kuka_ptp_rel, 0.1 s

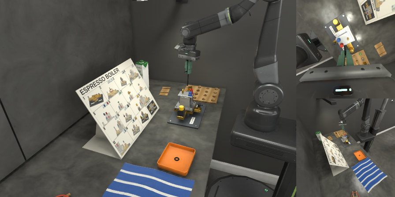R joints -6 16 95 0 70 -68, 455 -23 265, 0 0 -100, 96 -28 0, 4. Torso joints 480. Base. Camera 86 998 664, 47 -75 -46, -86 -51 -4

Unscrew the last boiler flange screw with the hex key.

PTP_REL {A1 0.80, A2 1.37, A3 0.01, A4 -0.10, A5 -1.40, A6 11.05}
GRIP(0.0)
